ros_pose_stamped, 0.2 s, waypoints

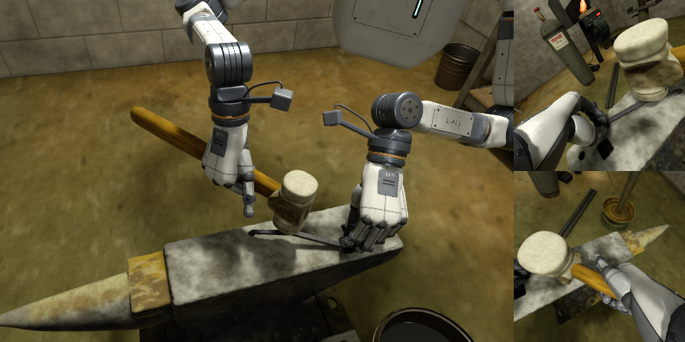R 453 -88 54, -38 33 -86, 89 -11 -44, 0, tips 64 97 78, 21 32 76, 5 29 63, -12 29 57, -27 33 62. L 440 93 20, 15 -13 -98, -89 -45 -8, 0, tips 16 -41 123, 23 -56 125, 6 -56 125, -10 -40 66, -21 -39 60. Camera 850 93 539, -64 -29 -71, -47 88 6
right_pose: {position: {x: 0.4527, y: -0.0879, z: 0.0542}, orientation: {x: -0.745, y: -0.613, z: 0.044, w: 0.259}}
right_gripper: {position: 0.0000}
right_thumb: {thumb_x: 0.0640, thumb_y: 0.0967, thumb_z: 0.0782}
right_index: {index_x: 0.0212, index_y: 0.0318, index_z: 0.0761}
right_middle: {middle_x: 0.0050, middle_y: 0.0294, middle_z: 0.0632}
right_ring: {ring_x: -0.0115, ring_y: 0.0292, ring_z: 0.0565}
right_little: {little_x: -0.0270, little_y: 0.0330, little_z: 0.0618}
left_pose: {position: {x: 0.4401, y: 0.0933, z: 0.0204}, orientation: {x: 0.847, y: -0.522, z: 0.098, w: 0.014}}
left_gripper: {position: 0.0000}
left_thumb: {thumb_x: 0.0158, thumb_y: -0.0409, thumb_z: 0.1233}
left_index: {index_x: 0.0232, index_y: -0.0556, index_z: 0.1246}
left_middle: {middle_x: 0.0058, middle_y: -0.0562, middle_z: 0.1247}
left_ring: {ring_x: -0.0096, ring_y: -0.0398, ring_z: 0.0662}
left_little: {little_x: -0.0210, little_y: -0.0393, little_z: 0.0597}

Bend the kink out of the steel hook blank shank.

right_pose: {position: {x: 0.4566, y: -0.1040, z: 0.0943}, orientation: {x: -0.738, y: -0.618, z: 0.028, w: 0.269}}
right_thumb: {thumb_x: 0.0645, thumb_y: 0.0959, thumb_z: 0.0793}
right_index: {index_x: 0.0216, index_y: 0.0307, index_z: 0.0662}
right_middle: {middle_x: 0.0056, middle_y: 0.0335, middle_z: 0.0572}
right_ring: {ring_x: -0.0116, ring_y: 0.0324, ring_z: 0.0515}
right_little: {little_x: -0.0271, little_y: 0.0337, little_z: 0.0587}
left_pose: {position: {x: 0.4398, y: 0.0933, z: 0.0194}, orientation: {x: 0.848, y: -0.521, z: 0.098, w: 0.014}}
left_gripper: {position: 0.0036}
left_thumb: {thumb_x: 0.0158, thumb_y: -0.0379, thumb_z: 0.1243}
left_index: {index_x: 0.0242, index_y: -0.0576, index_z: 0.1256}
left_middle: {middle_x: 0.0058, middle_y: -0.0564, middle_z: 0.1248}
left_ring: {ring_x: -0.0097, ring_y: -0.0399, ring_z: 0.0662}
left_little: {little_x: -0.0212, little_y: -0.0394, little_z: 0.0599}
